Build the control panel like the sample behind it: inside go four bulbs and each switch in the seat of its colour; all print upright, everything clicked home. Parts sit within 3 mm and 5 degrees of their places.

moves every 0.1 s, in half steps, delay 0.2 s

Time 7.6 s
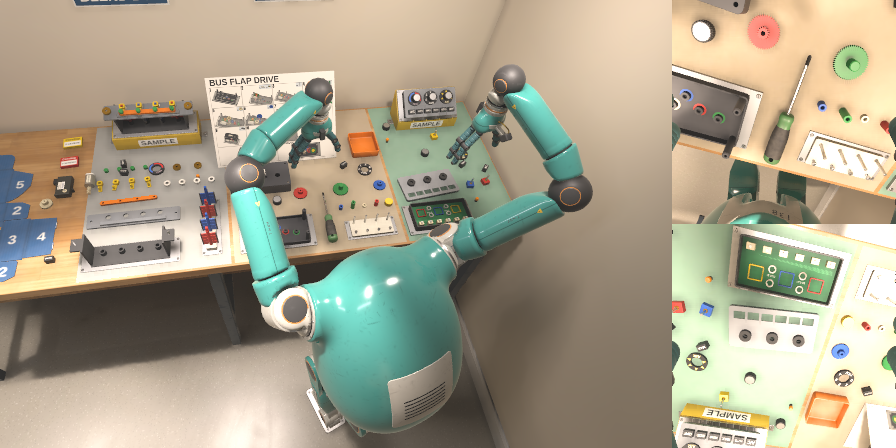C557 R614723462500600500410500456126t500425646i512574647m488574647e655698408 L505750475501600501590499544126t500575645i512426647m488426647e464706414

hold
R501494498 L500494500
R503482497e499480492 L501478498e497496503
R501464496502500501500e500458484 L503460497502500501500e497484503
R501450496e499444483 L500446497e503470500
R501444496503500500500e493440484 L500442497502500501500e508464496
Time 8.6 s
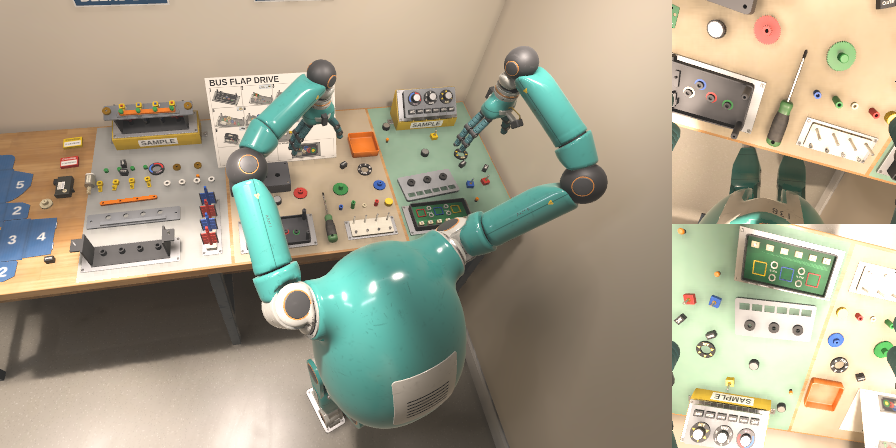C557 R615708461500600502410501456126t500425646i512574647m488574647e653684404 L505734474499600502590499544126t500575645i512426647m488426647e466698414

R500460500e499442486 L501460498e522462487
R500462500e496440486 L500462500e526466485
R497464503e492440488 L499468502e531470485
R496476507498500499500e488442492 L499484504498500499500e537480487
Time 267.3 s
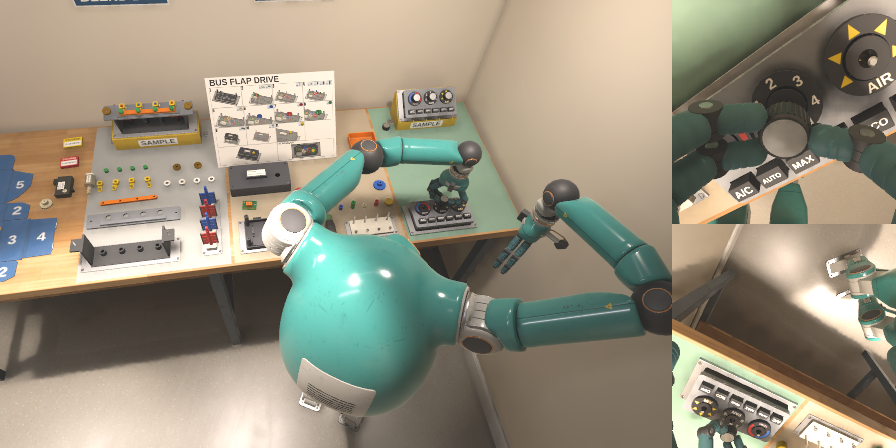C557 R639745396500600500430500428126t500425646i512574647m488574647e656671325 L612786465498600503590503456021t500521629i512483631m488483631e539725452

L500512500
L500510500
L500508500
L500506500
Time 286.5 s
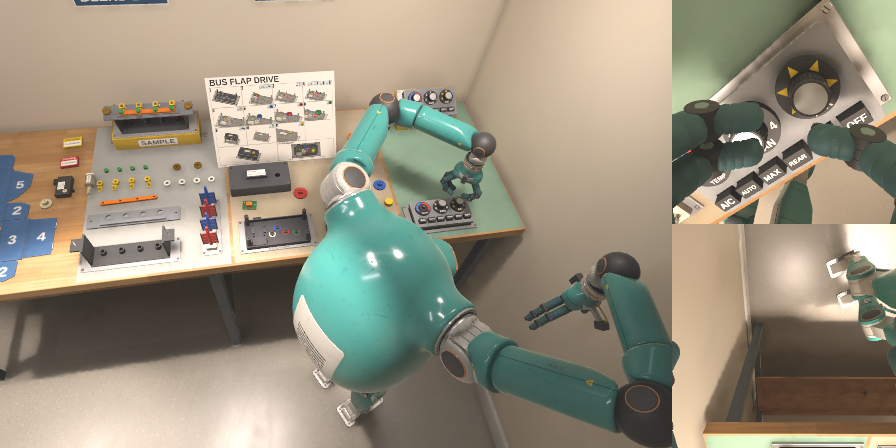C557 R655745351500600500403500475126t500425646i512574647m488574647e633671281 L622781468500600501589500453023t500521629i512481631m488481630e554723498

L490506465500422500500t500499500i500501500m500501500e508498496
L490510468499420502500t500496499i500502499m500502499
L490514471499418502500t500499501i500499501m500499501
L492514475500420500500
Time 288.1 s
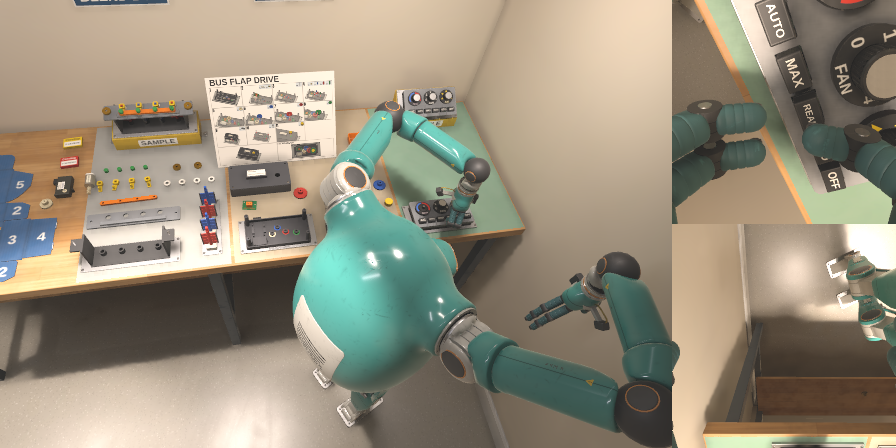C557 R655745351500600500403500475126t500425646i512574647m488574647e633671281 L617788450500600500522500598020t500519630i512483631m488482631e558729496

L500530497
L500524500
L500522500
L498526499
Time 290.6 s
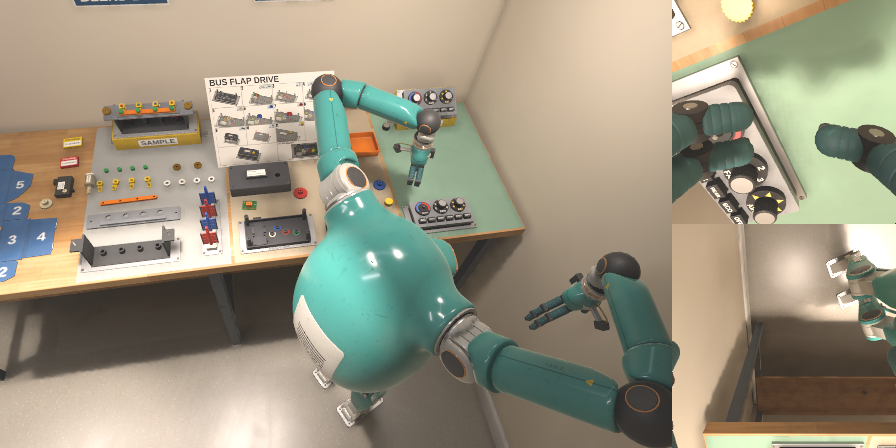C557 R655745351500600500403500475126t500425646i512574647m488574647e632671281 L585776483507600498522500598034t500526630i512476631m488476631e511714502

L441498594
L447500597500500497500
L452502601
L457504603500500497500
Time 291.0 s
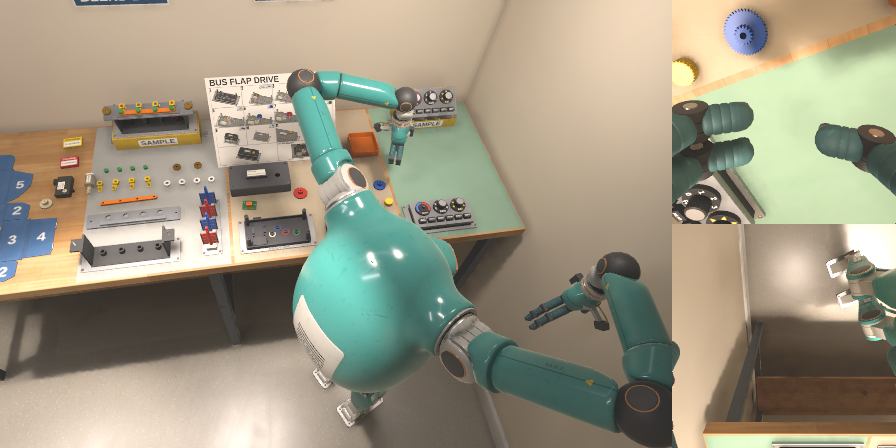C557 R655745351500600500403500475126t500425646i512574647m488574647e632671281 L572775504509600497522500598034t500526630i512476631m488476631e495706496

L468508606500500497500
L476512608500500497500
L490518607500500497500e531526519
L503522608501500496500e550532527
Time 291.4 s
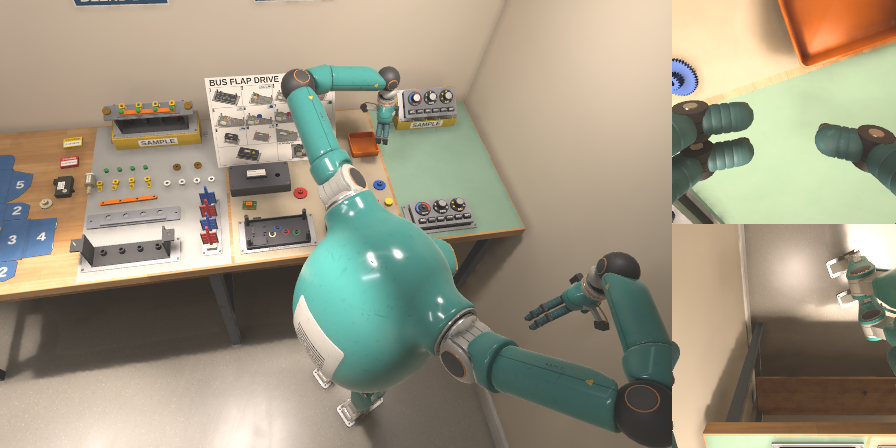C557 R655745351500600500403500475126t500425646i512574647m488574647e632671281 L564775526512599497522501598034t500526630i512476631m488476631e491705494

L521528605
L534534599503500497500
L538546585
L537550571501500496500
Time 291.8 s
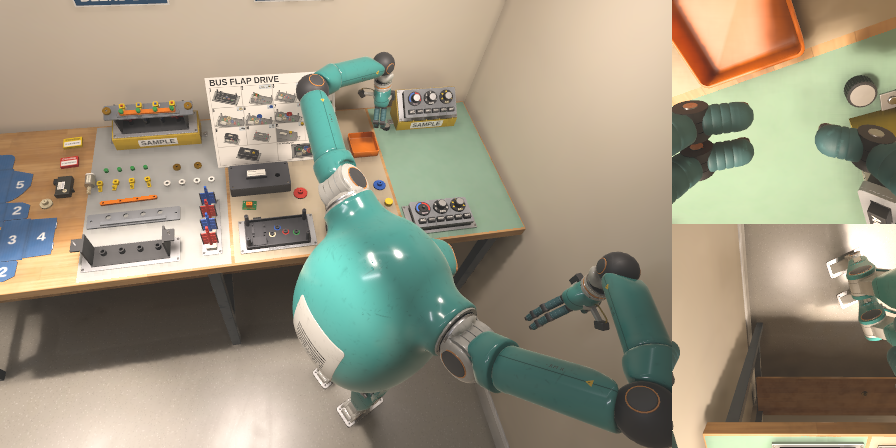C557 R655745351500600500403500475126t500425646i512574647m488574647e633671281 L565781549514599496522501598034t500526630i512476631m488476631e501713500

L524546552
L510538535
L503522518501500498500
hold
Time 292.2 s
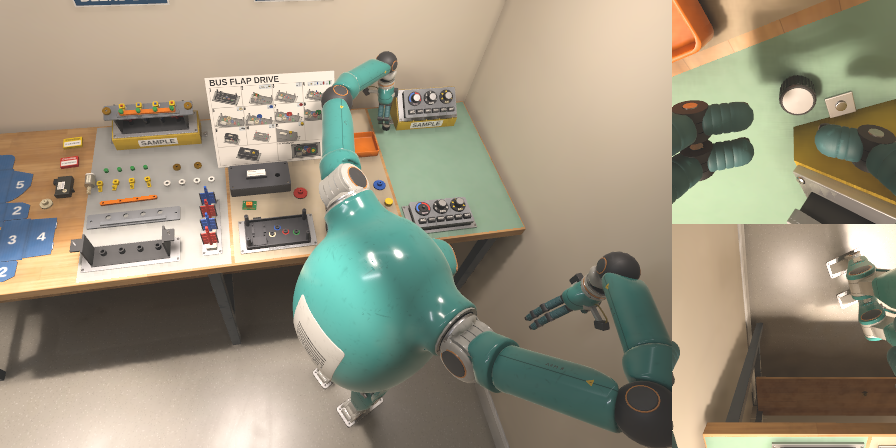C557 R656745351500600500403500475126t500425646i512574647m488574647e633671281 L571790563517598495522501598034t500526630i512476631m488476631e519724504

hold
hold
L507514498
L514530496
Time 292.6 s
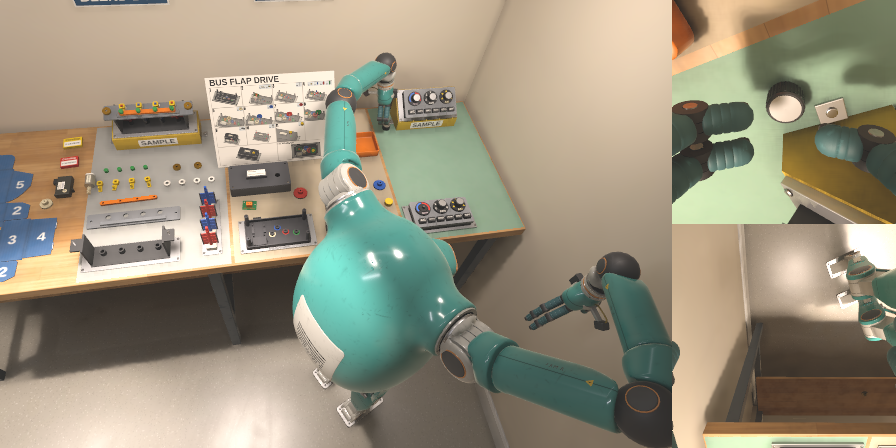C557 R655745351500600500403500475126t500425646i512574647m488574647e633671281 L571792565517598496522500598034t500526630i512476631m488476631e522726504

L514540496
L508540499
L503536500
L503528500
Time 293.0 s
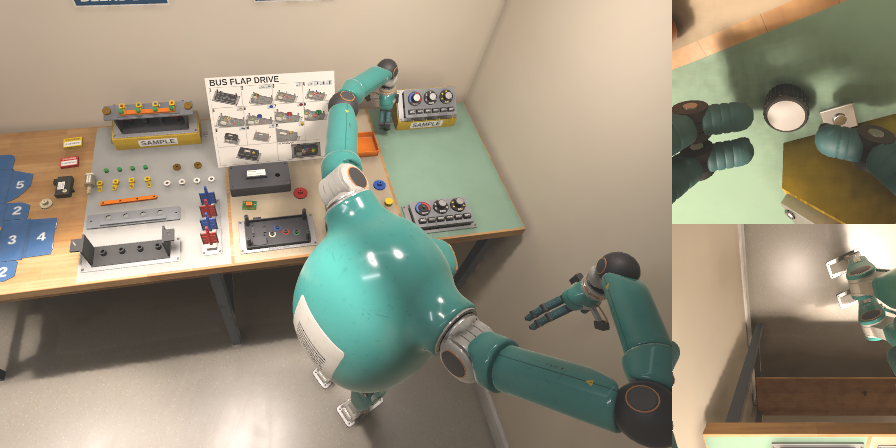C557 R656745351500600500403500475126t500425646i512574647m488574647e633671281 L573799564517598496522500598034t500526630i512476631m488476631e524729503

L500516500
hold
L500500500
Lt500495500i500504500m500504500
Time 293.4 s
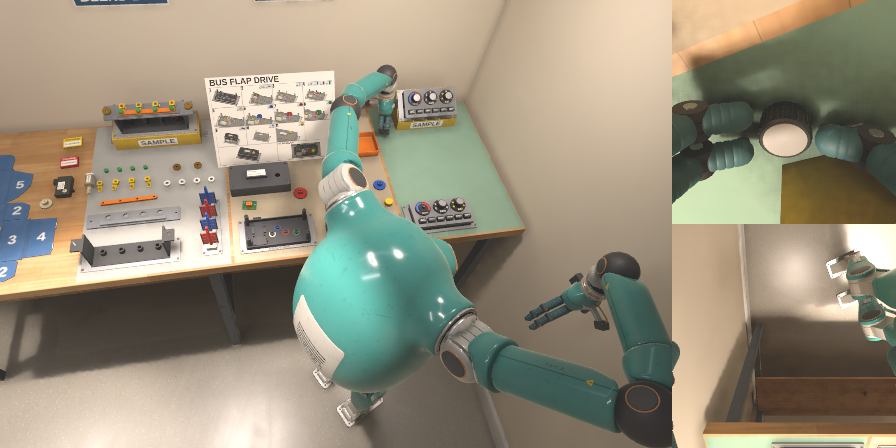C557 R655745351500600500403500475126t500425646i512574647m488574647e633671281 L574804564517598496522500598034t500526630i512476631m488476631e526732503

Lt500494500i500505500m500505500
Li500505500m500505500
Lt500497500i500505500m500505500
Lt500503500i500505500m500505500
Lt500502499i500501499m500501499
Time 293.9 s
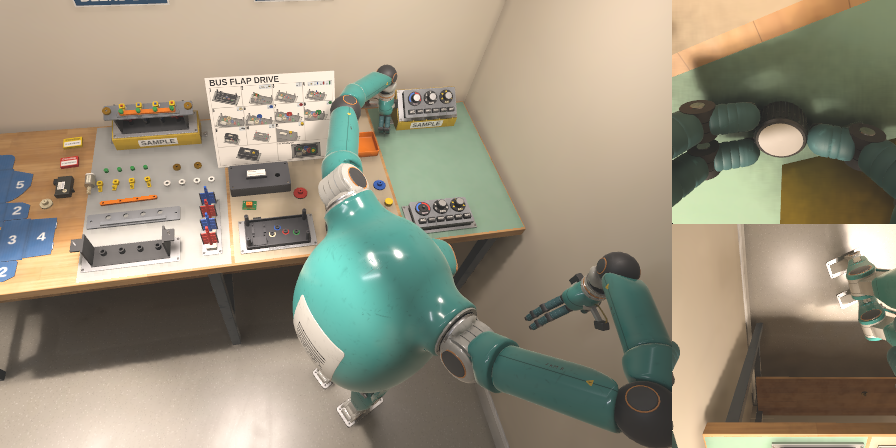C557 R655745351500600500403500475126t500425646i512574647m488574647e633671281 L574803564517598496522500598025t500521630i512480631m488480631e526732503

Lt500498498i500501499m500501499
Lt500494497i500502498m500502498
Lt500493497i500503498m500503498
Lt500493498i500505498m500505498
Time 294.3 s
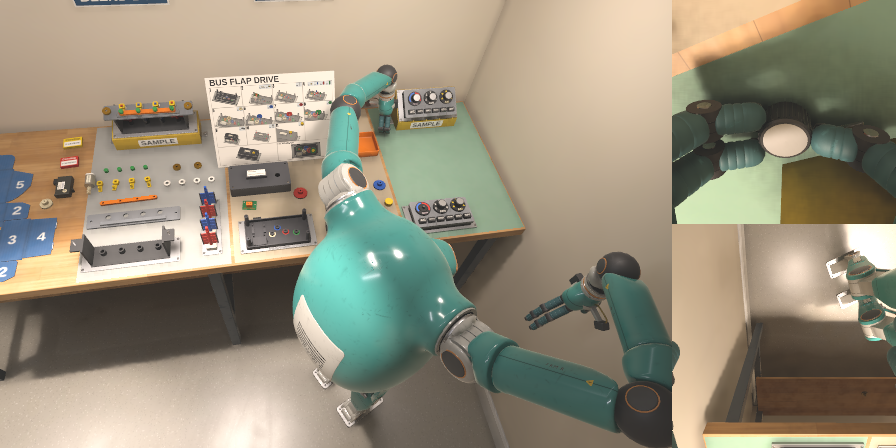C557 R655745351500600500403500475126t500425646i512574647m488574647e633671281 L574803564517598496522500598024t500523629i512482630m488482630e526732503

hold
Li500506498
Lt500495498
L500498500
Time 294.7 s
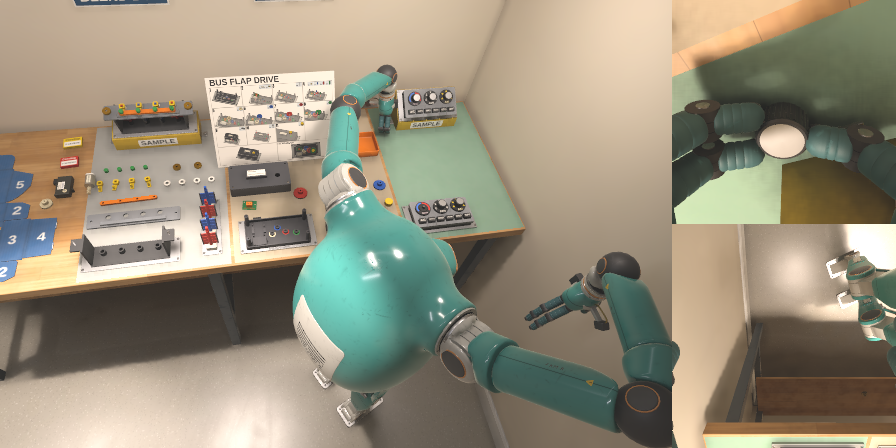C557 R655745351500600500403500475126t500425646i512574647m488574647e633671281 L574803564517598496522500598021t500520629i512482631m488482630e526732503

L500488500
L500474497
L498460490
L494452479
L489458454
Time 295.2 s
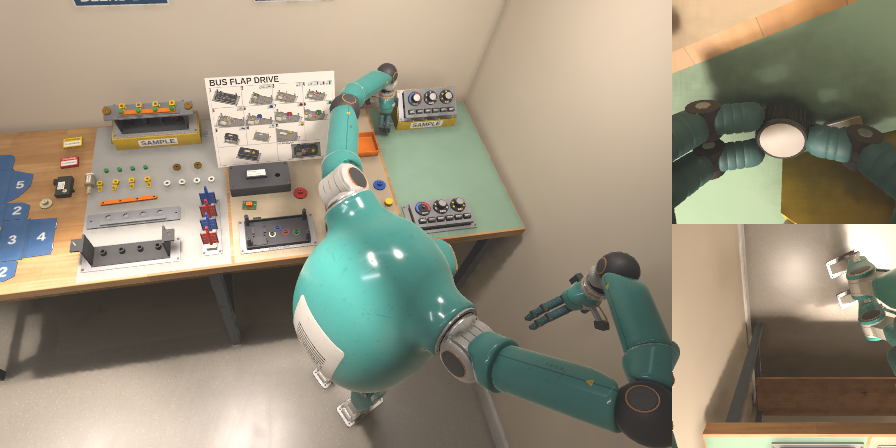C557 R656745351500600500403500475126t500425646i512574647m488574647e633671281 L574801564517598496522500598021t500520629i512482631m488482630e525731503

L486470430
L483478412499498502500
L486482399
L491486393497500500500
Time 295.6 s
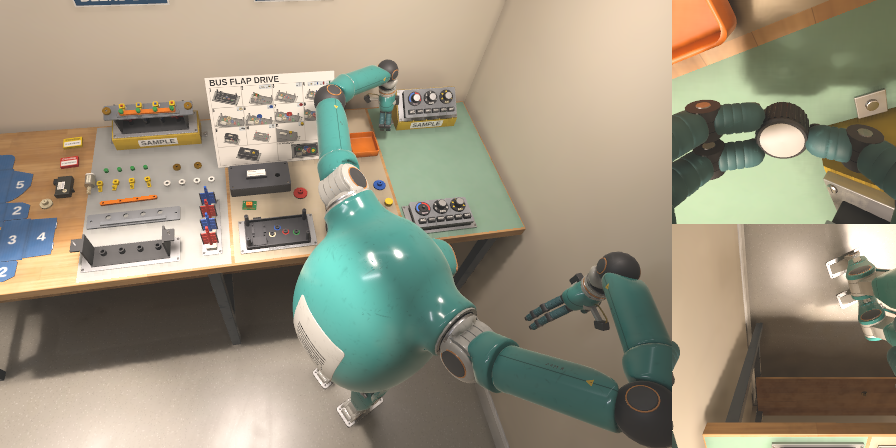C557 R655745351500600500403500475126t500425646i512574647m488574647e633671281 L572792555517598496522500598021t500520629i512482631m488482630e511723503

L498490391
L504490390497500500500
L508492391
L517494394497500500500
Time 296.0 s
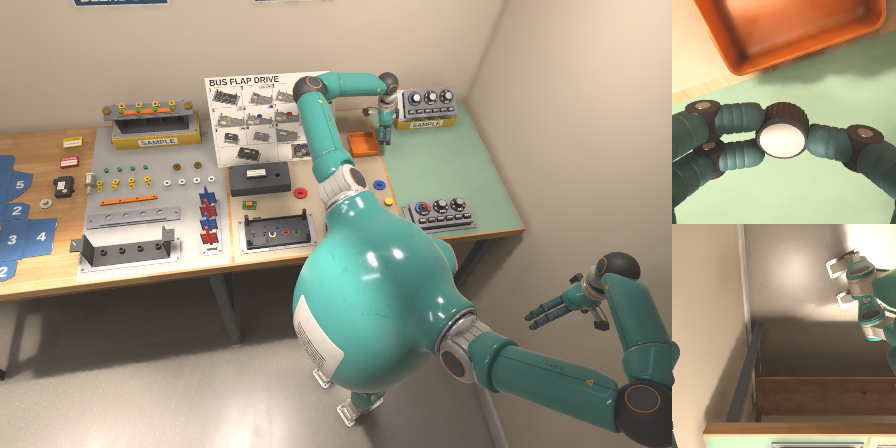C557 R655745351500600500403500475126t500425646i512574647m488574647e633671281 L570789532517599496521500598021t500520629i512482631m488482630e497713499

L524494394496500502500
L533494399
L539496402
L545498404
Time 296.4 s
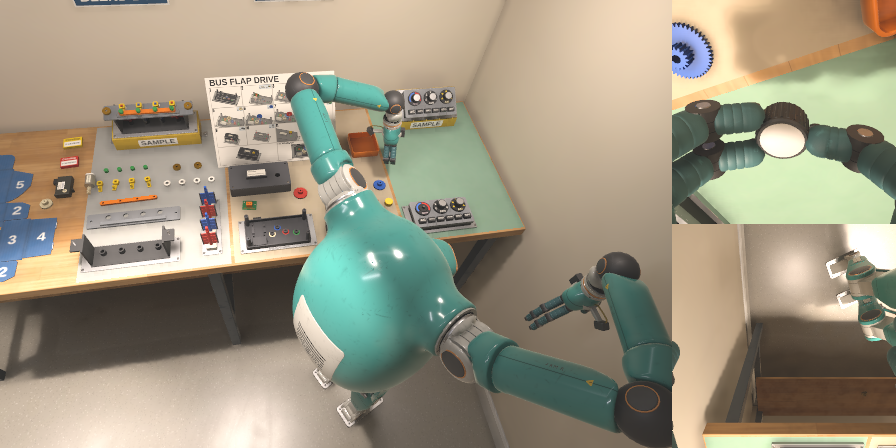C557 R655745351500600500403500475126t500425646i512574647m488574647e633671281 L573787509516599495521501598021t500520629i512482631m488482630e494709497

L550498406e551526520
L555498407499498502500e566528521
L559498409e580534520
L555498416i500507496e578534516
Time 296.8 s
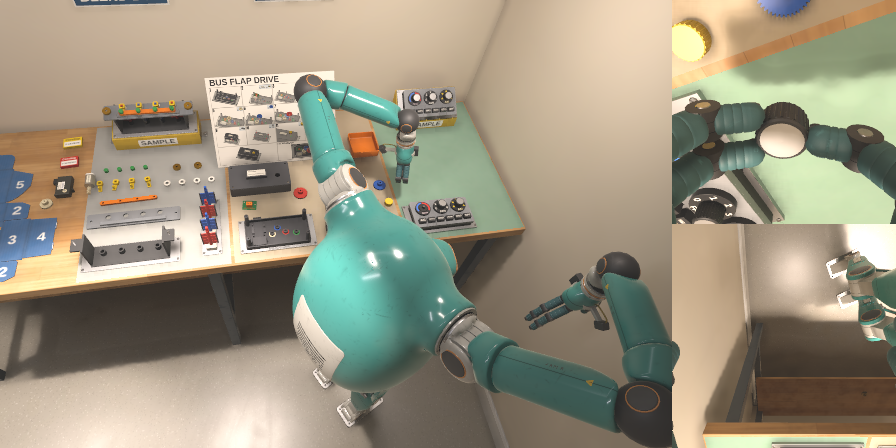C557 R655745351500600500403500475126t500425646i512574647m488574647e633671281 L583787488516599495521502598021t500520629i512482631m488482630e501713500

L546502421497500500500e578532511
L533500433
L521498450
L510500469499500502500
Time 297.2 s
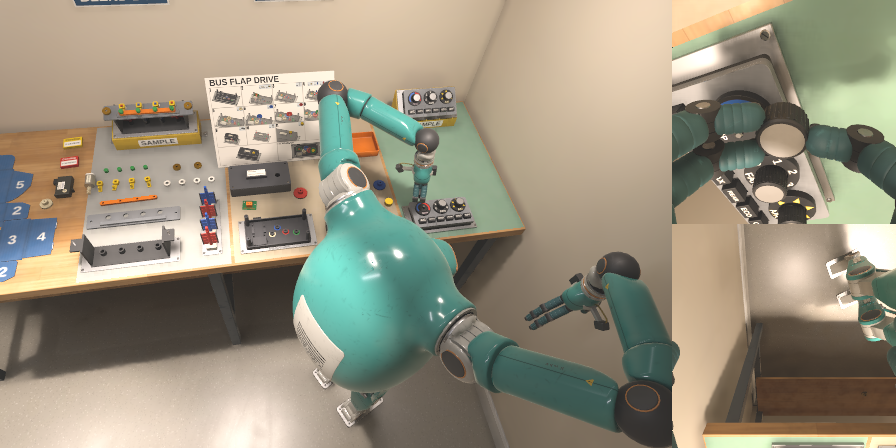C557 R656745351500600500403500475126t500425646i512574647m488574647e633671281 L594787469515599494520503598021t500520629i512482631m488482630e518720503

L503500487
hold
hold
L500508503
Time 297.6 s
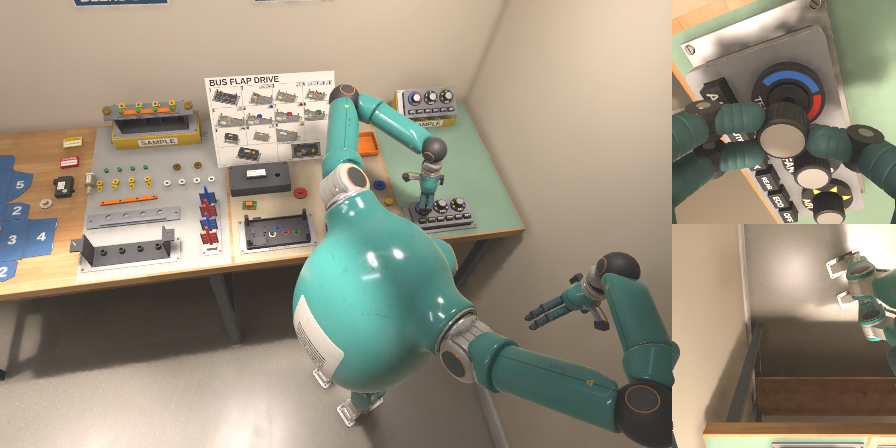C557 R655745351500600500403500475126t500425646i512574647m488574647e633671281 L597786462514599493520504598021t500520629i512482630m488482630e525723504

L502516504
L500516503
L500510500
L500510500
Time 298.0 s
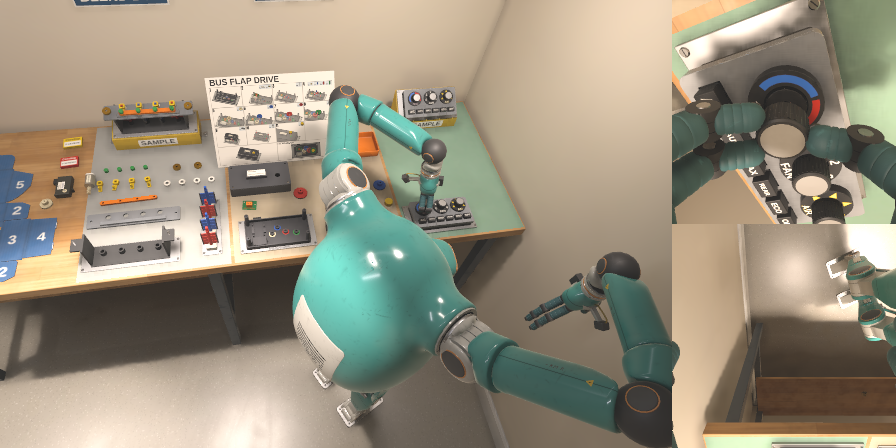C557 R655745351500600500403500475126t500425646i512574647m488574647e633671281 L597789462514599493520504598021t500520629i512482630m488482630e525724504

L500510500
Lt500496499
hold
hold
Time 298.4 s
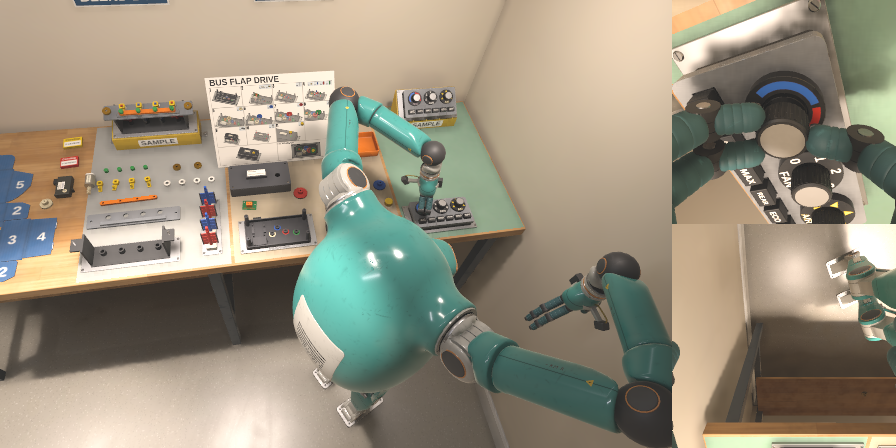C557 R655745351500600500403500475126t500425646i512574647m488574647e633671281 L597791462514599493520504598021t500520629i512482630m488482630e525725504

L500504500
L500506500t500496499i500505498m500503499
Lt500499499i500502499m500501499
L500502500t500501500i500499500m500499500
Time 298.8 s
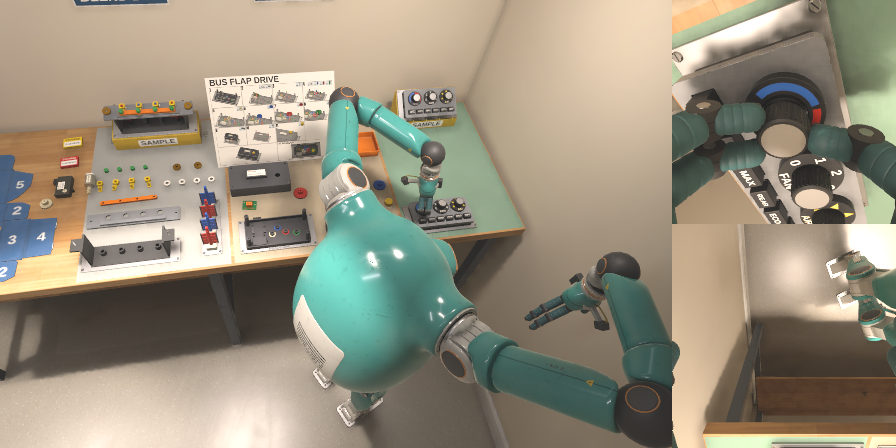C557 R655745351500600500403500475126t500425646i512574647m488574647e633671281 L597791462514599493520504598022t500521629i512482630m488482630e525725504

Lt500502500i500498500m500498500
Lt500503500i500496500m500497500
Lt500503500i500496500m500497500
Lm500497500
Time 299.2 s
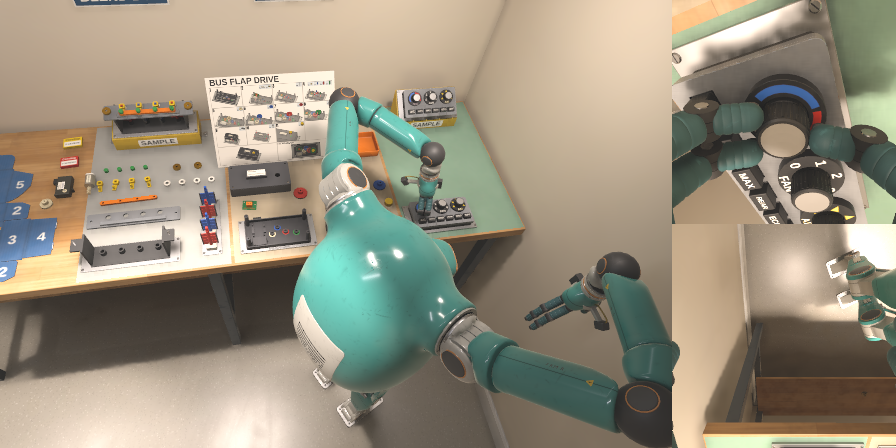C557 R655745351500600500403500475126t500425646i512574647m488574647e633671281 L597791462514599493520504598025t500522629i512481631m488481630e525726504

Lt500501500i500498500
Lm500498500
hold
L500498500
L500484500502500501500
L500472497505500504500
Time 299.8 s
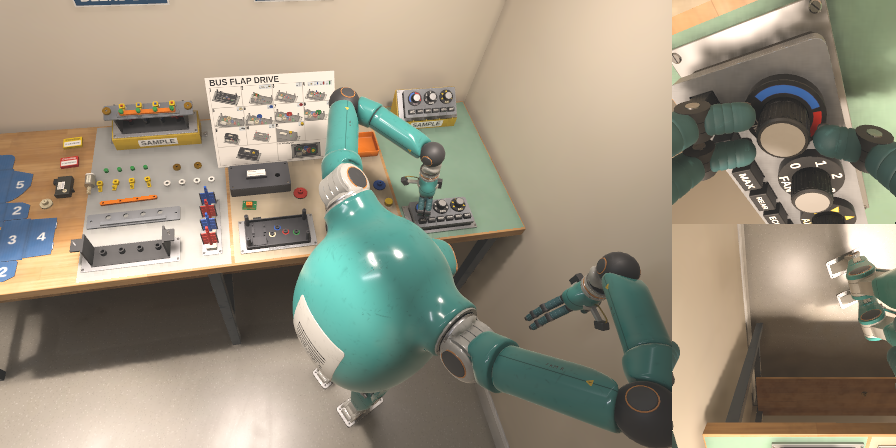C557 R655745351500600500403500475126t500425646i512574647m488574647e633671281 L597791462514599493520504598031t500525629i512477631m488477631e525726504

L497478485505500510500
L495492472508500515500
L496504471507500516500
L497510476507500514500
